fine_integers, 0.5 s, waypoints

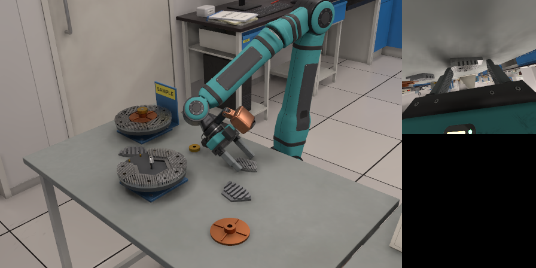R 412 28 17, -3 79 -62, -100 -5 0, 78. Camera 1467 632 753, -72 -52 -46, -57 82 -4
41170,2783,1656,-17223,16442,8389,7813

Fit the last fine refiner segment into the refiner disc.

41191,2723,1620,-17230,16457,8376,5113
